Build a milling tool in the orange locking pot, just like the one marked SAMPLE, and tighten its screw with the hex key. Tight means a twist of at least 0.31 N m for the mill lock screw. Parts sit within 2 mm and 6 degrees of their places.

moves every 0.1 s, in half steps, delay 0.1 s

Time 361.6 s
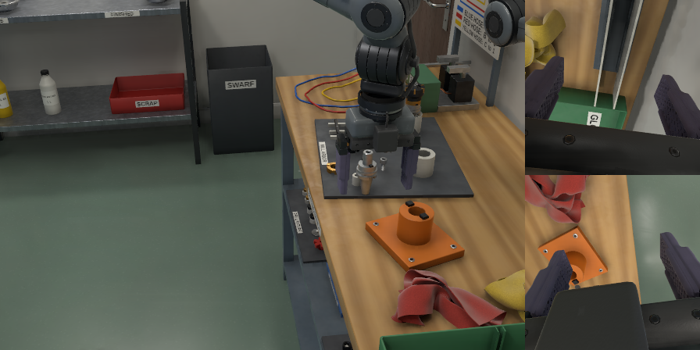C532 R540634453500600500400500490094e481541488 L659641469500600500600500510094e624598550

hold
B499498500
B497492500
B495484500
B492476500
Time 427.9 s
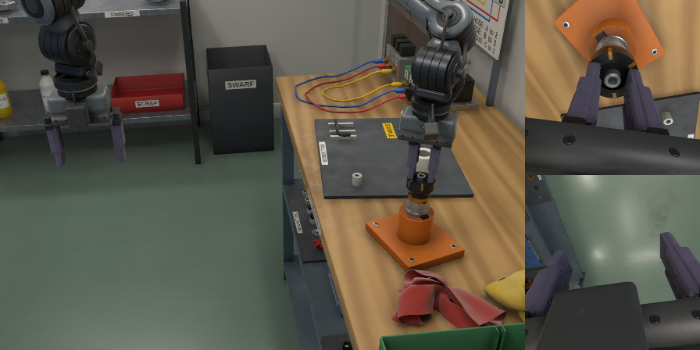C532 R419634479500600500401500490094e360541514 L570655492499600500409500540027e537560555

L497474518
L492488542501496496500
L483508563500494492500
L475522585501492489487
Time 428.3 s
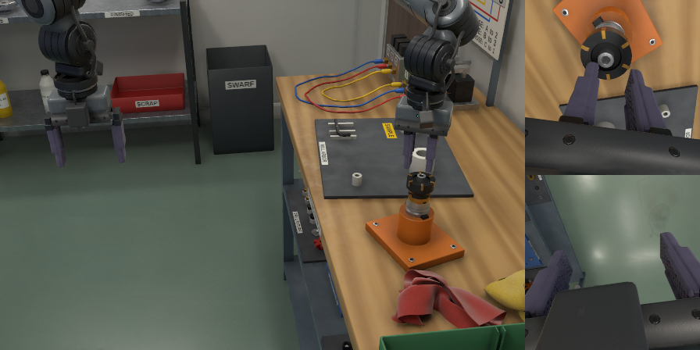C532 R420634479500600500401500490094e360541514 L569652498503600499408503539030e542565564

L474526602500490487500e522548618
L472526610499490488500e518538626
L469528615499490488500e518522624
L469528613498488486500e516508616
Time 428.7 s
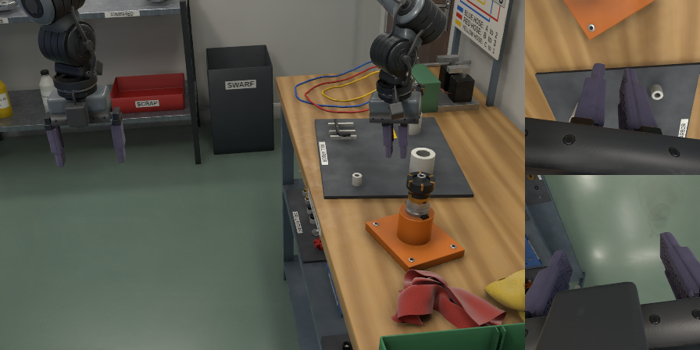C532 R419634479500600500401500490094e361541514 L563658521513599499406512532017e547575590

L468528612498488486500e512498611
L467528614498490486500e508486606
L469528615498490486500e509476600
L469528615498490486500e509468593
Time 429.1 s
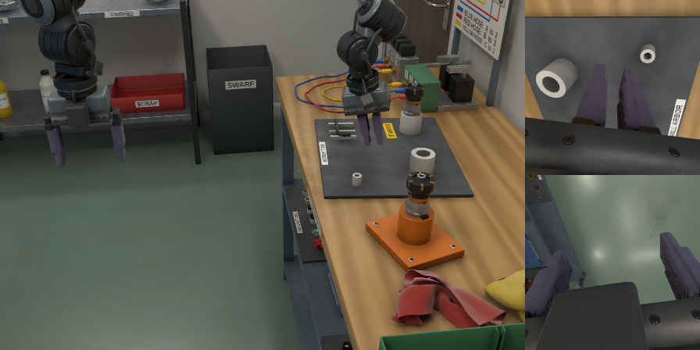C532 R420634479500600500401500490094e360541514 L556664546524597499406523523017e550575615

L469528615496490487500e508460583
L469528615496490487500e509452574
L469528615496490487500
L469528613495490485500
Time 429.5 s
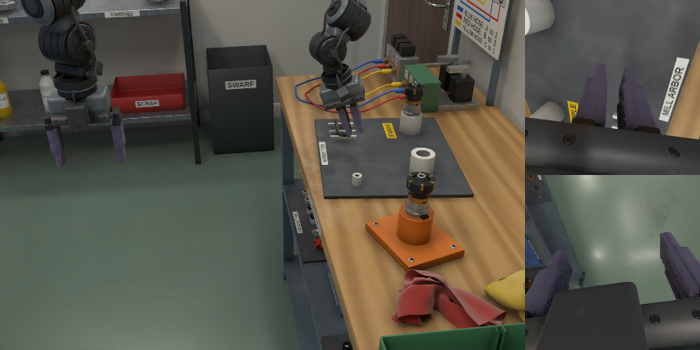C532 R419634479500600500401500490094e360541514 L549670572534594499407534515017e552566634

L468528612495490485500
L470526609494490487500
L474522604494490487500
L479518592494492487500
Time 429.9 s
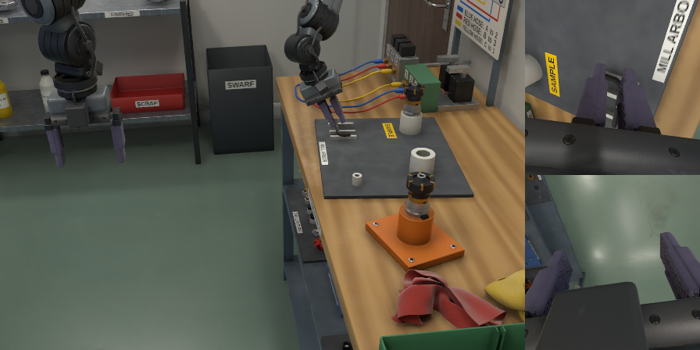C532 R419634479500600500401500490094e361541514 L542676597544590499410544507017e556556638

L482516574495494489500
L488510551496496493500
L494504523
hold
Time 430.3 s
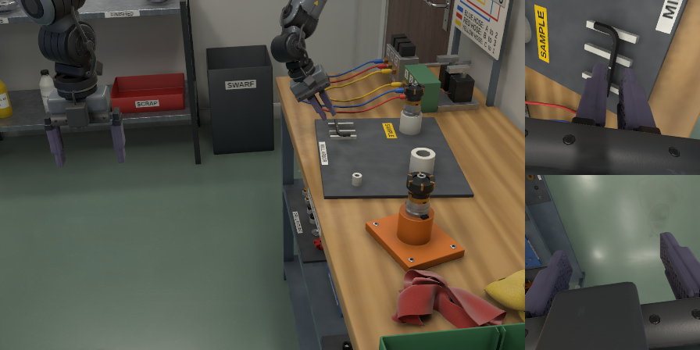C532 R419634479500600500401500490094e361541514 L538678611550587499413550502017e556558636

hold
hold
hold
L507514510e491506513
L514530521e488510516
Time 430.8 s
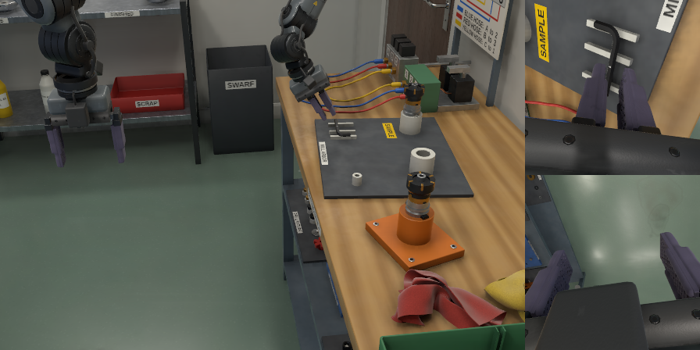C532 R419634479500600500401500490094e361541514 L538679611550587499413550502017e556558636

L518536526
L522536518
L522532510
L516528504
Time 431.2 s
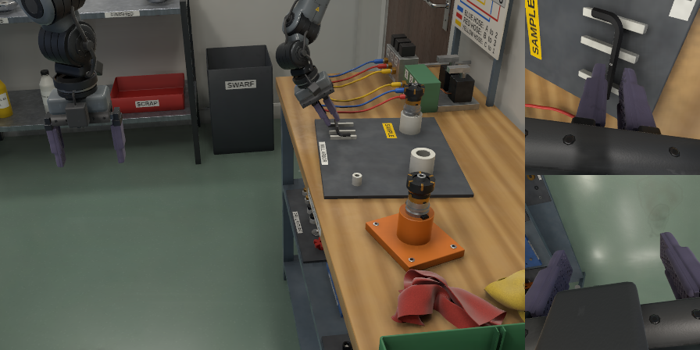C532 R419634479500600500401500490094e361541514 L542686615550587499413550502017e553561639

L508516500
hold
hold
L500500500500500500483
hold
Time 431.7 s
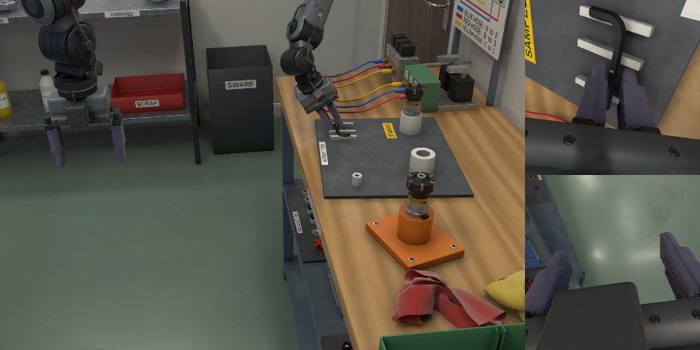C532 R419634479500600500401500490094e361541514 L545690616550587499413550502017e552563639

hold
hold
hold
hold
hold
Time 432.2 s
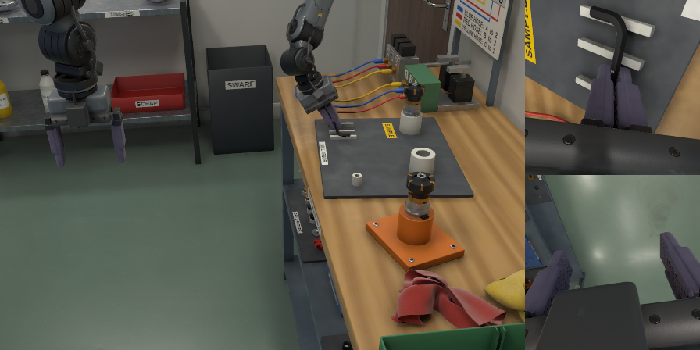C532 R419634479500600500401500490094e361541514 L545690616550587499413550502007e552563639

hold
L501480498
L502458487496496501500
L512454450482480501500
L516460414467464501500
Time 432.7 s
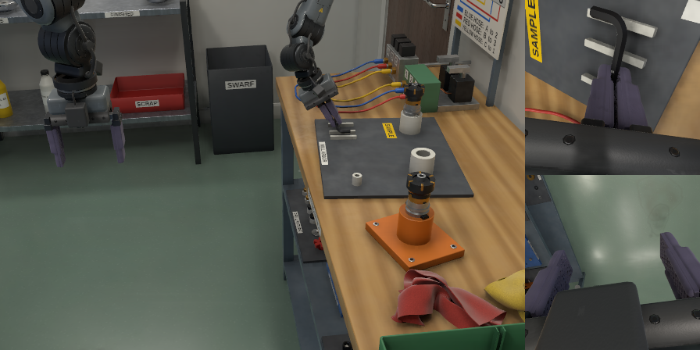C532 R419634479500600500401500490094e360541514 L545685615549587498413550500007e554559638

L517462389457454502500e502494501
L522462377452450502500e496504507
L523462374451448504500e490514507
L523462372450448506500e484522509
